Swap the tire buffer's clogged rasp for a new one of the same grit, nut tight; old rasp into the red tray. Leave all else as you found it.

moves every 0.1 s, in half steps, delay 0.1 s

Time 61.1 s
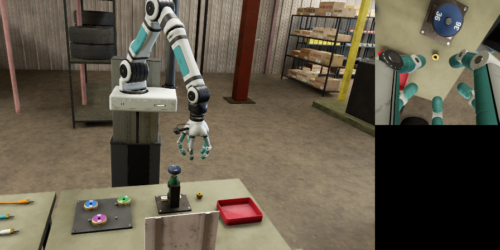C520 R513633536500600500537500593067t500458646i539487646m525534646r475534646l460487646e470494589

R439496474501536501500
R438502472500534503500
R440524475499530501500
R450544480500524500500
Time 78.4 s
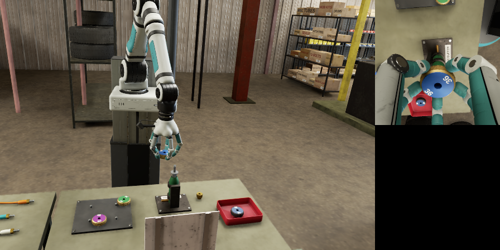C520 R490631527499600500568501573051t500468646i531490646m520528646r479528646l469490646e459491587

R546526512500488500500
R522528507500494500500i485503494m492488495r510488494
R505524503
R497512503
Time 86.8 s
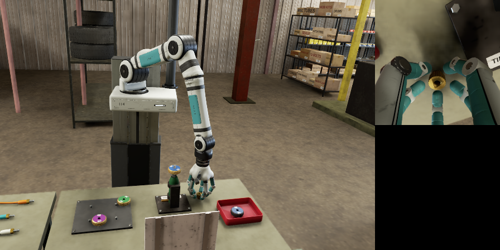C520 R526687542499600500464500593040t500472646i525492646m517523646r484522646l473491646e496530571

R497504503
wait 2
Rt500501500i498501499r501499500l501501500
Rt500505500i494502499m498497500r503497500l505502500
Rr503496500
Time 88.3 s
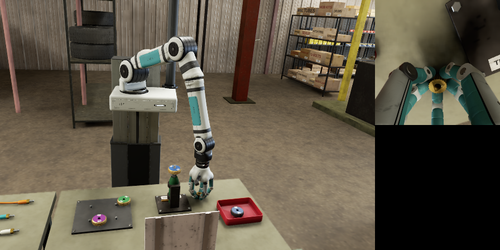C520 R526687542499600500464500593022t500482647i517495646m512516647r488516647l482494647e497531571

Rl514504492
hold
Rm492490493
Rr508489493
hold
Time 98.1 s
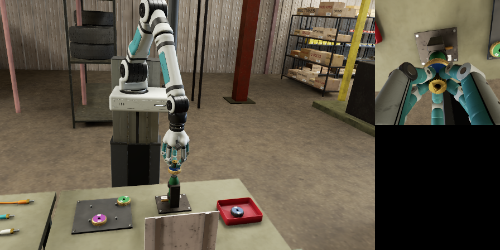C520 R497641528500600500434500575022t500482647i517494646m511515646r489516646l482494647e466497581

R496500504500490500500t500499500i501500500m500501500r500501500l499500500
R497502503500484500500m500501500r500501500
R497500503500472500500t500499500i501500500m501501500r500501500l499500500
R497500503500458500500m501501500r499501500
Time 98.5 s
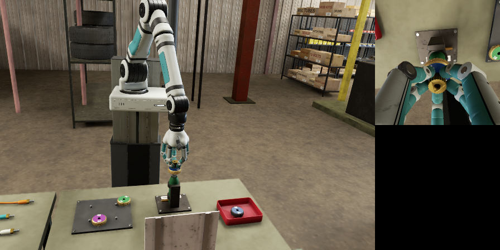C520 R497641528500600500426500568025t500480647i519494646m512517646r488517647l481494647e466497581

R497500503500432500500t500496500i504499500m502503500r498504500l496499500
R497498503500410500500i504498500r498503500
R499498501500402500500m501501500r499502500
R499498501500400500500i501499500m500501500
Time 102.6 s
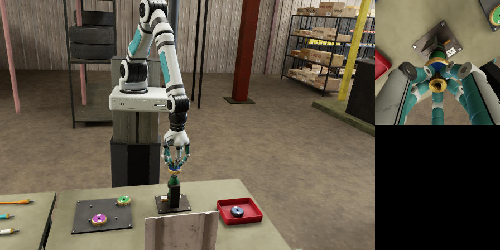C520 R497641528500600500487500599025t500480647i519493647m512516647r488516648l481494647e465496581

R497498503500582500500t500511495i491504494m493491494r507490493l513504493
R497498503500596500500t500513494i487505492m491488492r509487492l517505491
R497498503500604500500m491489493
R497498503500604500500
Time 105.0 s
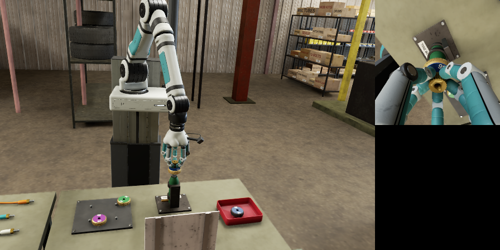C520 R497641528500600500402500483021t500482647i518494646m512515646r489515647l482495647e466497581

R497498503499604499500
R497498503499602499500
R497498503500588500500
R497498503500568500500
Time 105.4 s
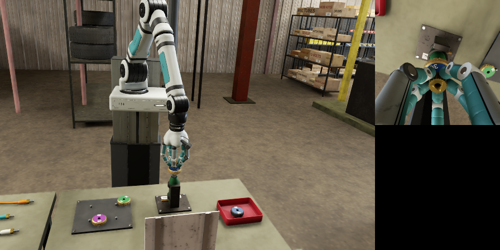C520 R497641528500600500418500557021t500482647i518494646m511515646r489515647l482495647e466497581

R497498503500538500500
hold
hold
R497498503500498500500t500509496i491503496m493492495r506491495l512502494
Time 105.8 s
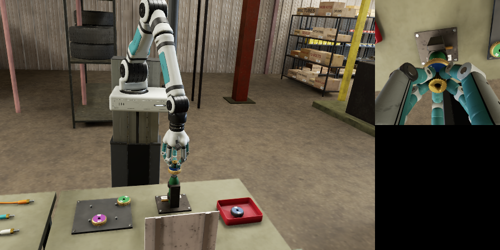C520 R497641528500600500434500575021t500482647i518494646m511515646r489515647l482495647e466497581

R497498503500494500500t500503498i497501498m497497498r502497498l504501498
R497498503500490500500t500499500i501500500m500501500r500501500l499500500
R497498503499486501500r500501500
R497498503499474501500m501501500r500501500l499500500
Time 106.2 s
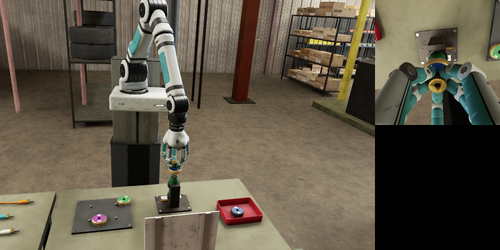C520 R497641528500600500430500571024t500480648i519494646m512516647r488516647l481494647e466496581

R497498503500456500500t500499500i501500500r500501500
R497498503500432500500t500497500i503499500m502502500r498503500l497499500
R499498501500410500500t500494499i506498500m503504500r497504500l495499499
R499498501500402500500i505498500m502503500r498503500l496499499
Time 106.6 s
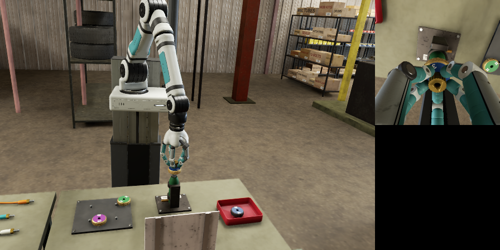C520 R497641528500600499407500536028t500478648i521493646m513518647r487518647l479493647e466496581

R499498501500400500500t500498499i503499500
R499498501500398500500i500500501l499499500
R499498501500398500500t500501500i499501500
R497498503500400500500t500501500
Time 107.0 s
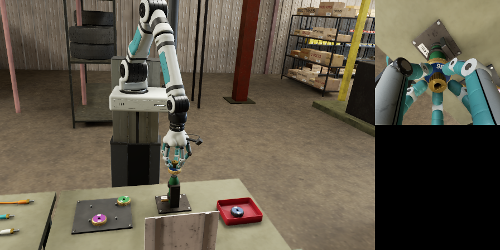C520 R497641528500600499408500460034t500475647i525492647m515520647r486520647l476492646e466497581

R496498501500400500500
R496498501500400500500i499500500
R499498501500400500500
R499498501500400500500
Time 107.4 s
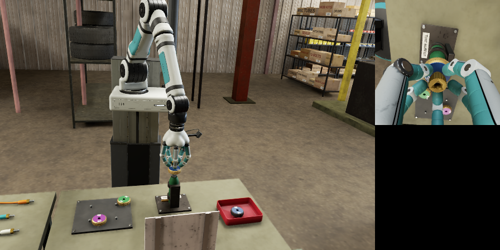C520 R497641528500600500462500408033t500475647i524493647m515520647r486520647l476492646e465497581

R499498501500398500500
R497498503500398500500
R497498503500400500500
R497498503499400501500
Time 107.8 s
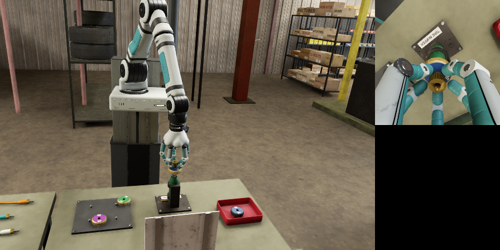C520 R497641528500600500538500407033t500475647i523493647m515520647r486520647l476492646e465497581

R499498501499400501500
R499498501501400501500
R497498503501398501500
R497498503500398500500
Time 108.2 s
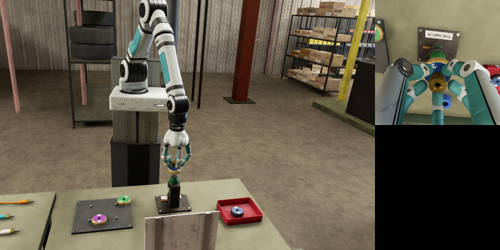C520 R497641528499600500592501460033t500475647i523493647m515520647r486520647l476492646e466497581

R499498501500400500500
R499498501500400500500
R499498501500400500500
R497498503500400500500
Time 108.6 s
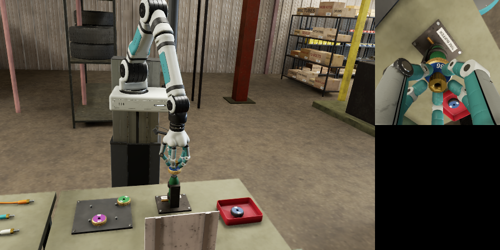C520 R497641528499600500593501536033t500475647i523493647m515520647r486520647l476492646e466497581

R497498503500398500500
R497498503500398500500
R499498501500400500500
R499498501500400500500
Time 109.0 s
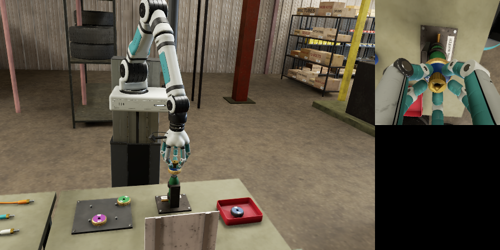C520 R497641528499600500542500591033t500475647i523493647m515520647r486520647l476492646e466497581

R497498503500402500500
R497498503500418500500
R497498503500440500500
R499498501500468500500
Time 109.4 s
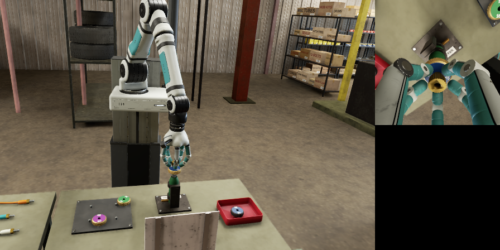C520 R497641528499600500476500597033t500475647i523493647m515520647r486520647l476492646e466497581

hold
hold
hold
Rt500503500i497501500m498497500r502496500l503501500
R497498503499502499500t500505500i495501500m497496500r503495500l504502500
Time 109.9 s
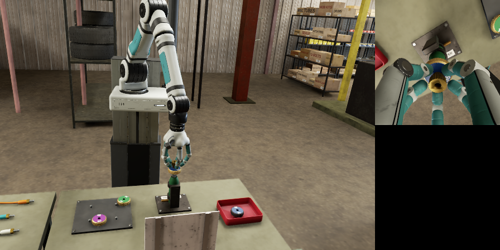C520 R497641528499600500468500595033t500475647i523493647m515520647r486520647l476492646e466497581

R497498503499506499500t500505500i495502500m497496500r503495500l505502500
R496498501500510500500t500505500i495502500m497496500r504495499l505502500
R497498503500518500500t500503500i497501500m497496500r504495499l505501500
R497498503500530500500t500500499i500500499m498498500r501499500l501500500
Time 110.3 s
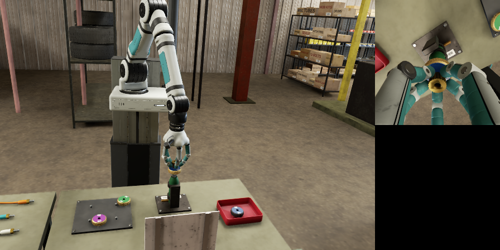C520 R497641528500600499473500596024t500480647i519494647m512516647r488516648l480494647e466496581

R497498503500548500500t500504498i494502497m496495497r504494497l506502497
R499498501500564500500t500508496i488504494m493492494r507490494l511503494
R499498501500582500500t500511495i485506492m491489492r509487491l515505492
R496498501499596499500m492489492
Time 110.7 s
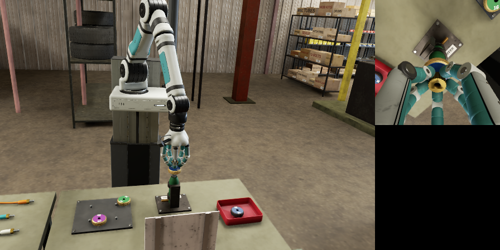C520 R497641528499600500515500599022t500481647i518494647m511515647r489515647l481494647e466497581

R497498503499602499500
R497498503500604500500
R499498501500604500500m493489493
R497498503500604500500
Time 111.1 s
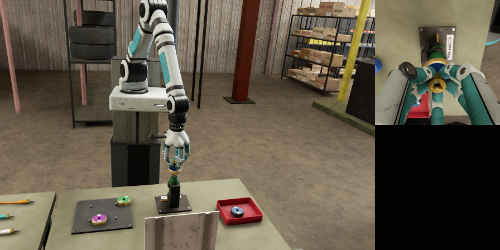C520 R497641528500600500580501560021t500481646i518494647m511515646r489515647l482494647e466497581

R497496503500604500500
R497498503500604500500
R497498503499604499500
R497496503499604499500
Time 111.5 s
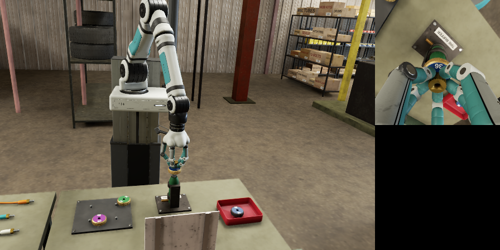C520 R497642528499600500599501484021t500481646i518494647m511515646r489515647l482494647e466497581

R496498501500606500500
R497498503500606500500
R497496503499604499500
R497498503499604499500
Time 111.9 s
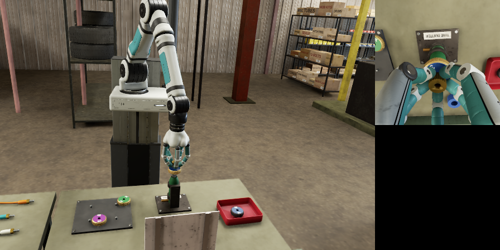C520 R497642528499600500557500418021t500482646i518494647m511515646r489515647l482495647e466497581

R497498503500604500500
R497496503500604500500
R497498503499604499500
R497498503499604499500
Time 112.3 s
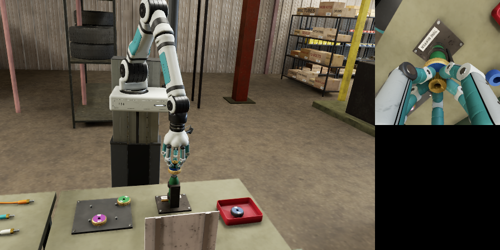C520 R497642528499600500480500402021t500482646i518494647m511515646r489515647l482495647e466497581

R497496503500604500500
R497498503500604500500m493488493r508486492
R497498503499604499500
R497496503499604499500
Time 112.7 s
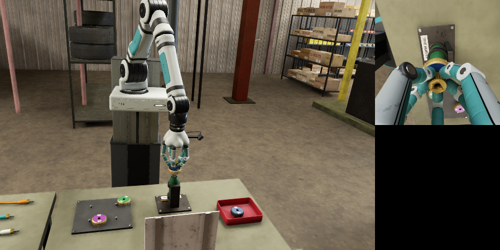C520 R497642528499600500416499446021t500482646i518494647m511515646r489515647l482495647e466497581

R497498503500604500500
R497498503500604500500
R497496503500604500500
R497498503500602500500
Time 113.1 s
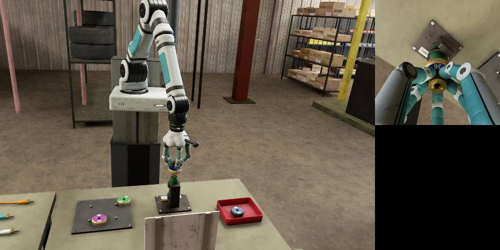C520 R497642528500600500403500522021t500481646i518494647m511515646r489515647l482494647e466497580

R497498503500588500500
R497496503499568499500
R497498503500538500500
Ri487507493r507486492l514504492
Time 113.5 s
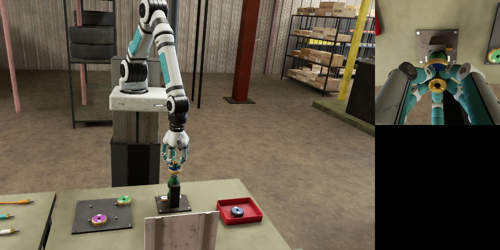C520 R497642528500600500432500573021t500481647i518494647m511515646r489515647l482494647e466497580

Rt500508496i489506494m494490494r506488493l512503493
Rt500509495i487507493m493489493r507487492l514504492
Rt500506497i492504496m495493496r505491495l509503495
R497496503500498500500t500502499i497501499m499498499r502497499l503501499
